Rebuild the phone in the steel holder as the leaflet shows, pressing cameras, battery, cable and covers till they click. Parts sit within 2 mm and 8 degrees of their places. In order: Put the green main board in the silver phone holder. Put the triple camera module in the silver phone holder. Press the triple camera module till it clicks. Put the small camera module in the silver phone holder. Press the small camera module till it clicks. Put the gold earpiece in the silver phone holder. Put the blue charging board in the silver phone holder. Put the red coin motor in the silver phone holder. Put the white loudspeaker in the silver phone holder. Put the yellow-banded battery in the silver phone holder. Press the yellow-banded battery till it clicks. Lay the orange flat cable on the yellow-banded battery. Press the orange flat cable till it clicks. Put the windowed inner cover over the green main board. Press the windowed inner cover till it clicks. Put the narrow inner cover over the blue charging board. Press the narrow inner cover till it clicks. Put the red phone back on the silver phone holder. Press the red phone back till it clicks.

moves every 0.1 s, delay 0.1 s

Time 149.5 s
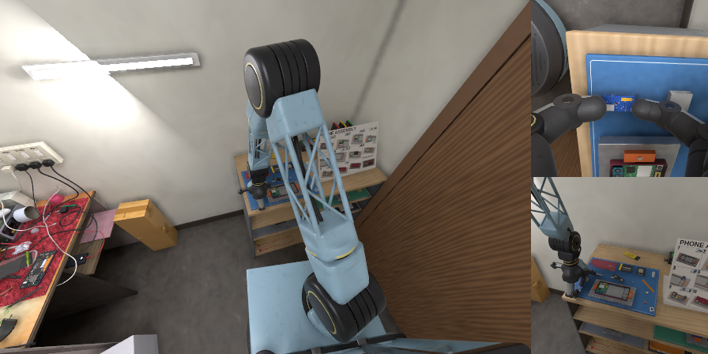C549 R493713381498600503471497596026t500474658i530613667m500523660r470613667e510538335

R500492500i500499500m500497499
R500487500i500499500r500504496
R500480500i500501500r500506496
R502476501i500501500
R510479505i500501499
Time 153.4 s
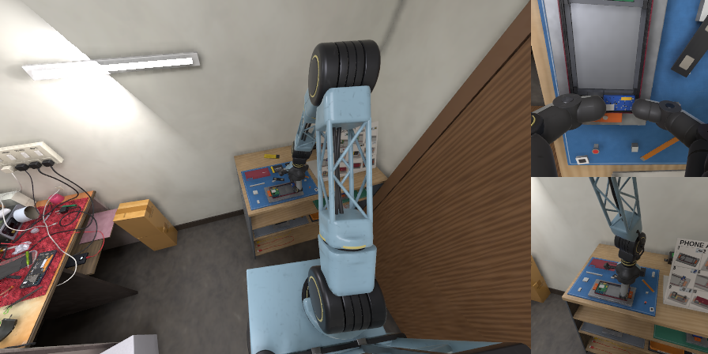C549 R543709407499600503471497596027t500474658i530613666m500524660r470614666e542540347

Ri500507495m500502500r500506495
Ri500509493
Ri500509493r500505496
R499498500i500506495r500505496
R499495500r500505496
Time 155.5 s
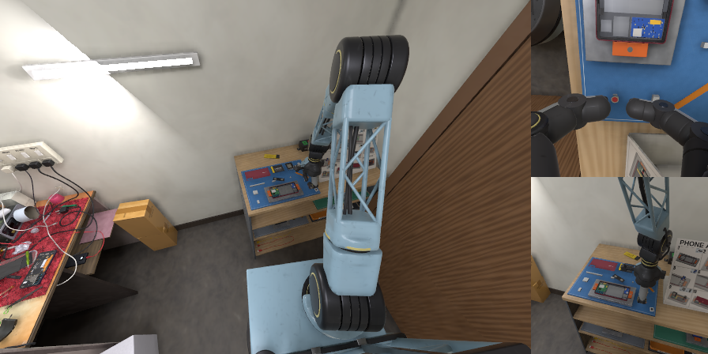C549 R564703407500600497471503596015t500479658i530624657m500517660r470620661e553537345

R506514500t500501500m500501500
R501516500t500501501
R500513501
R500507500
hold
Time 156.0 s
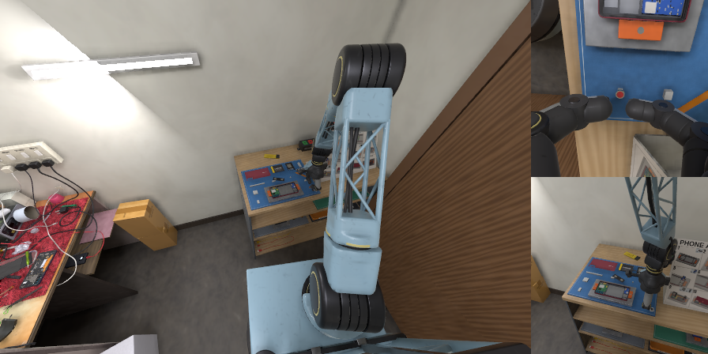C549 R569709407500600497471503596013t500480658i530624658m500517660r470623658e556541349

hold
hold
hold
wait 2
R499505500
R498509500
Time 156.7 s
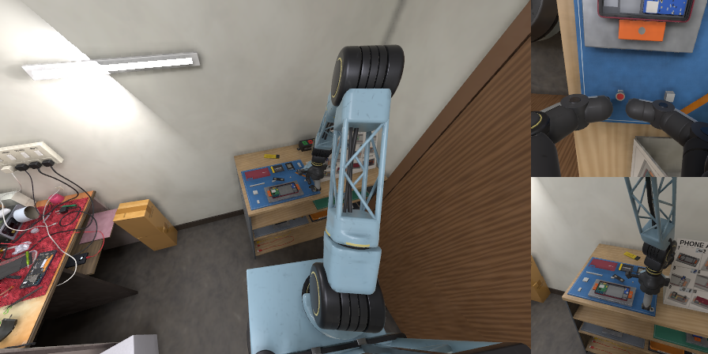C549 R568710407500600497471503596013t500481658i530623658m500517660r470623658e556542350

R498509500
R499505500
hold
hold
Rt500502500m500499500
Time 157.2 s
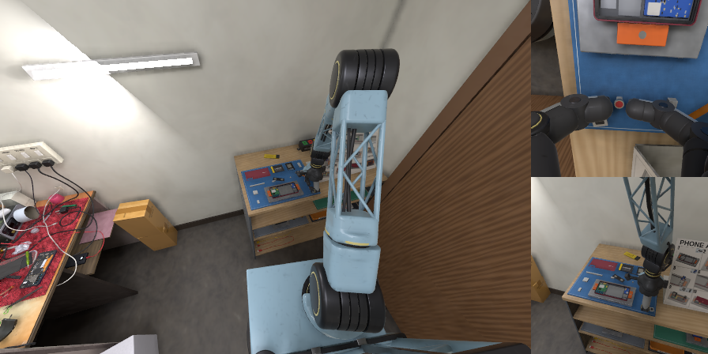C549 R568713407500600497471503596013t500481658i530623658m500517660r470623658e556544351

Rt500505500m500496500
Rt500505500
Rt500505500m500496500
Rt500504500m500495500
Rt500504500
Rt500500499i500501499m500498499r500501499
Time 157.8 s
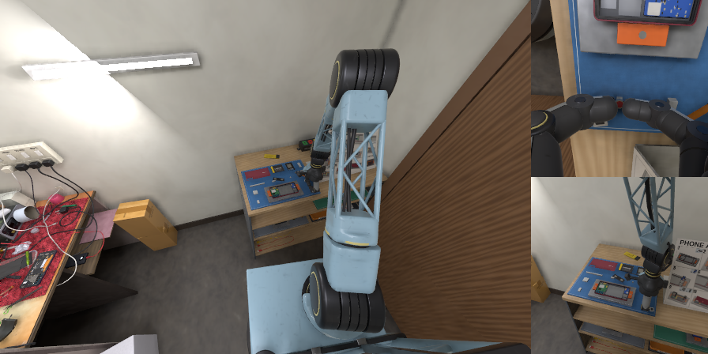C549 R568713407500600497471503596004t500486659i530623658m500513661r470623658e556544351

Rt500501498i500497502m500496497r500497502
Ri500495504r500495504
Rt500503498i500494505m500495498r500494505
Ri500497502
Rr500499500
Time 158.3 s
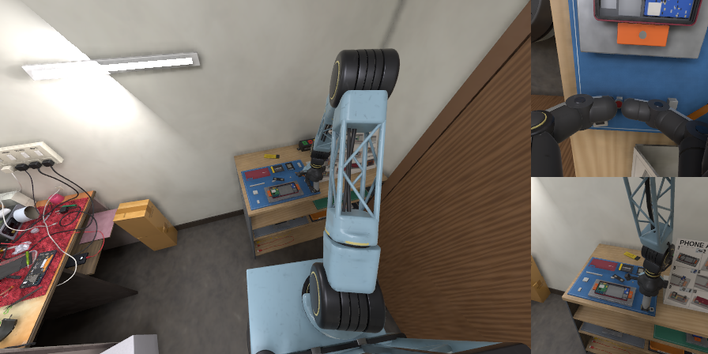C549 R568713407500600497471503596004t500485658i530615665m500512660r470615665e556544352

hold
hold
R500499500m500496498
R500497500r500505497
R500493499t500503499i500505496
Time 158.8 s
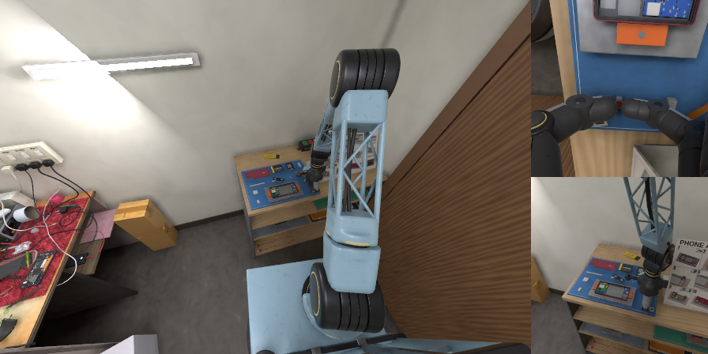C549 R568713407500600497471503596003t500485658i530610669m500512661r470610669e556544351

R500488500i500506495r500506495
R500480500i500507495
R499475500r500499500
R493478496r500497502
R485484494499501499500
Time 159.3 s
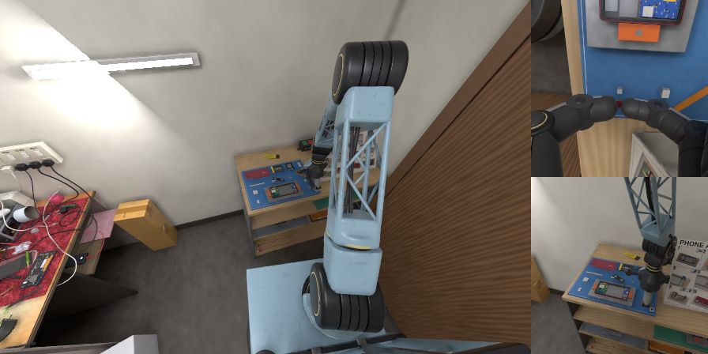C549 R568705407500600497471503596003t500485659i530614666m500512661r470615665e555539346

R475492490
R468497486i500501499
R465500484
R466501485i500501499
R473503489
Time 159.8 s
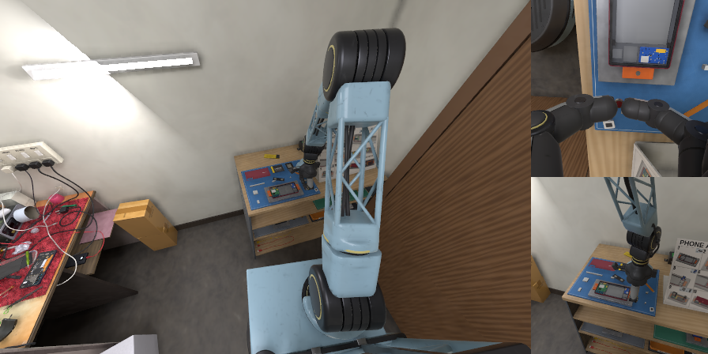C549 R555701401501600496472504596003t500485659i530615665m500512661r470612667e547534341

R482506492
R491511496
R497516499
R500515500
R501510500
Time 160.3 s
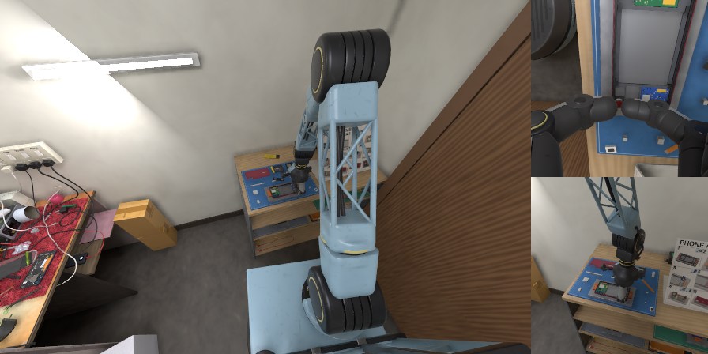C549 R546705397502600496472504596003t500485659i530614666m500512661r470612667e542535342

R501505500
hold
R500500500
hold
hold
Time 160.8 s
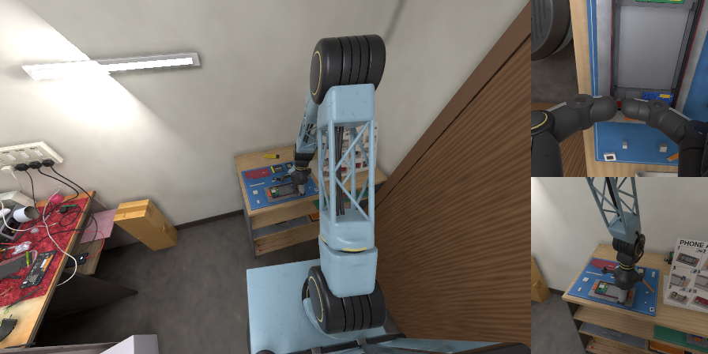C549 R546708397501600496472504596003t500485659i530614666m500512661r470612667e542537344

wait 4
R500502500
R499504500
hold
hold
hold
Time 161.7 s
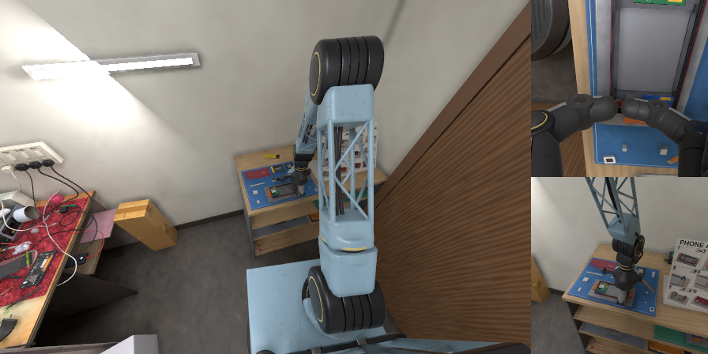C549 R546709397501600496472504596003t500485659i530614666m500512661r470612667e542538345

Rt500501499i500502499m500498499
Rt500500499i500501500m500499500
Rt500499500m500501500
Rt500499500
Rt500498500m500502500
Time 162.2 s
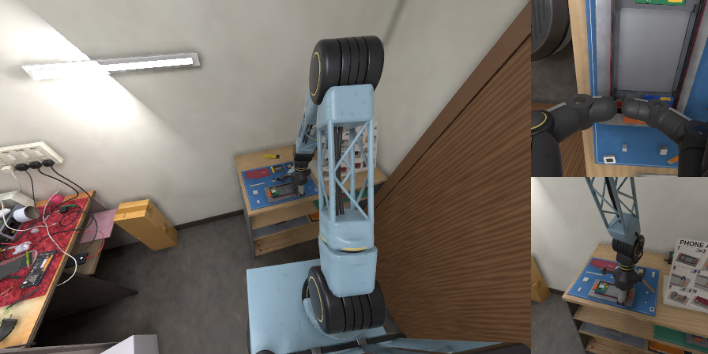C549 R546709397501600496472504596004t500485658i530615666m500512661r470612667e542538345

Rt500496500i500505496m500504500r500506496
Ri500507495r500509493
Ri500509493r500509493
Rr500507494
Ri500504496
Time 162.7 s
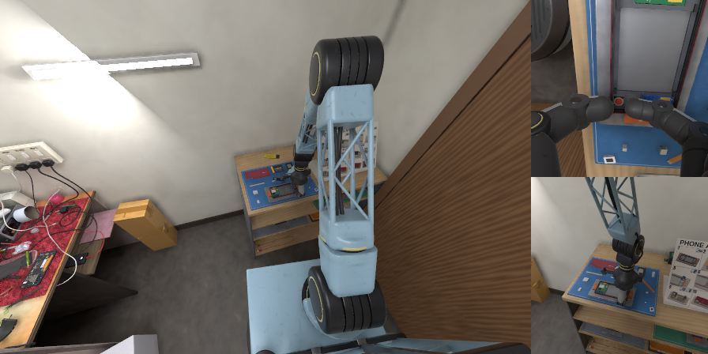C549 R546709397501600496472504596012t500481658i530622660m500516661r470622660e542538345

R500498500i500502498
R500495500i500504496
R500494500r500501499
hold
Ri500503497
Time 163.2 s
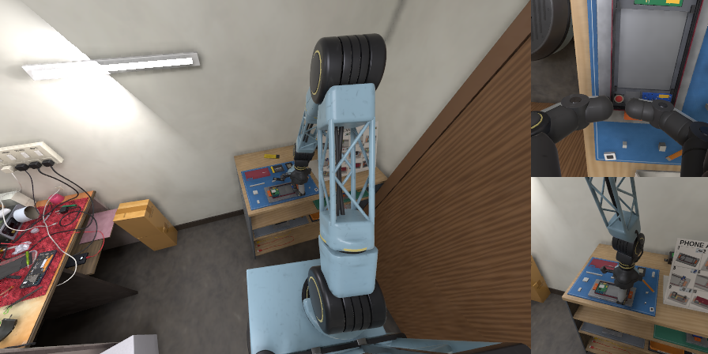C549 R546707397501600496472504596012t500481658i530620661m500516661r470624657e542537344

hold
hold
R500496499i500503497
R502492500t500499500m500501500
R510488502501498500500t500497500i500503497m500504500
R522488504502496501500i500503497
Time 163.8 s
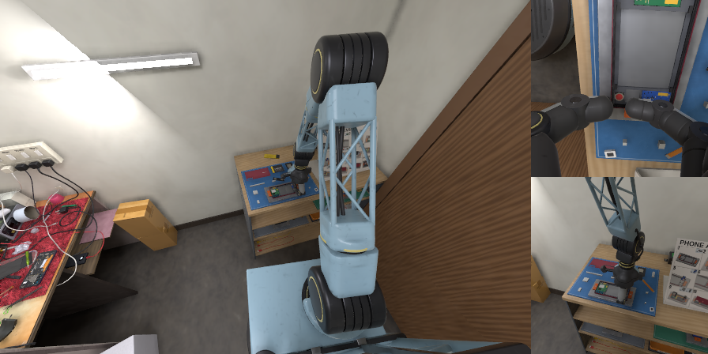C549 R546706397501600496472504596012t500481658i530618663m500516661r470624657e542536342

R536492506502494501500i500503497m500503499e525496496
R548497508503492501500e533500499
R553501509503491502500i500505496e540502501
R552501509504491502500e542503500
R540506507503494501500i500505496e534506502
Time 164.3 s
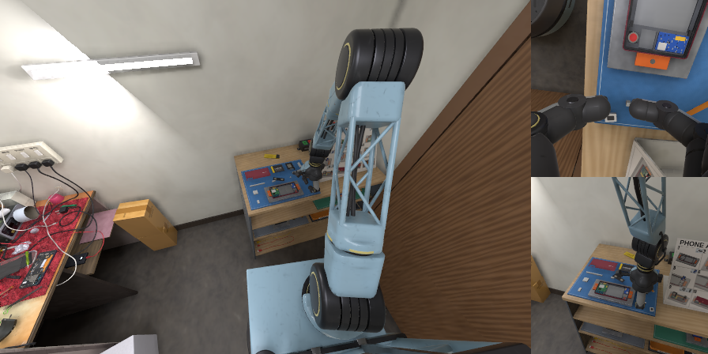C549 R568703402499600501459498591019t500478658i530617663m500520660r470624657e561535341

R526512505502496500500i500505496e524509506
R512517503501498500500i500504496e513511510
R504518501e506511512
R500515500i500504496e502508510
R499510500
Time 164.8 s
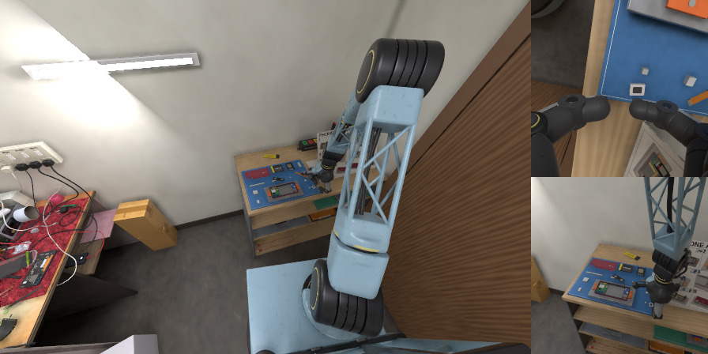C549 R578709404497600503454496589019t500478658i530621660m500520660r470625657e568539345

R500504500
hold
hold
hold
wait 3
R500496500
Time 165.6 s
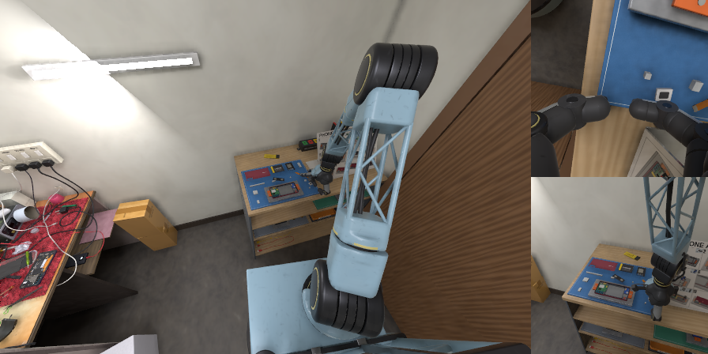C549 R578712404498600504454496589019t500478658i530621660m500520660r470625657e569540346

R500492500t500498500m500502501
R500486500t500494500m500505501
R500482500t500491500m500508500
R500483500t500489501m500510500
R498487499500501500500t500488502m500511502
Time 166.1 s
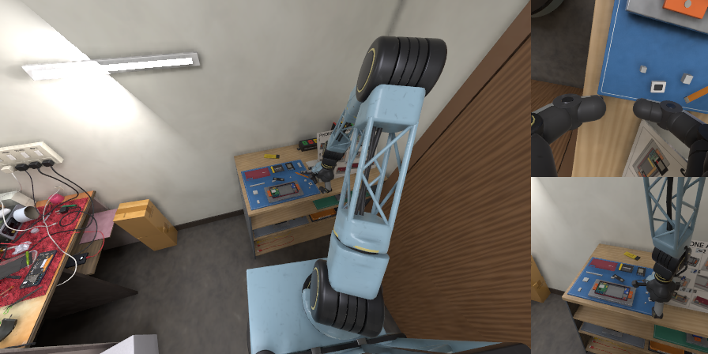C549 R578705404498600504454495589033t500471658i530621660m500527660r470625657e567536342

R491493498500508500500t500488507m500512507
R482498496500517500500t500491507m500510508
R473500494500526500500m500506506
R467500493499532500500
R465499492499535501500i500505496
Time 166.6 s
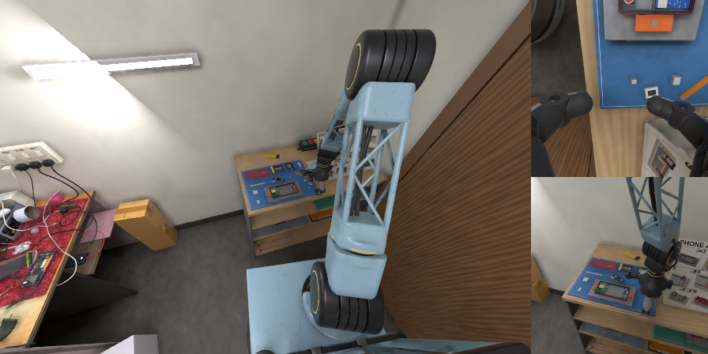C549 R569703402499600504482495598059t500459665i530621660m500541669r470625657e559534340

R465500492500536501500
R468500493500538500500i500503497
R470500494499540500500t500500499
R473501496499542501500t500499500
R480501497499543501500
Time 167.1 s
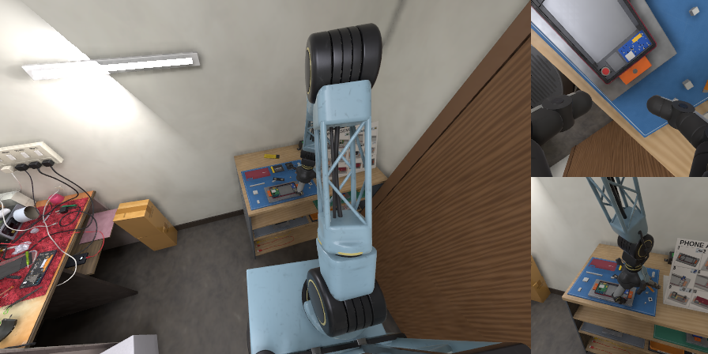C549 R551703398501600503557497582059t500458666i530625657m500541669r470625657e534534339

R486500499499543500500
R492499501500542500500
R499500503500542501500
R507501504500543501500
R513500507500543501500e480513507
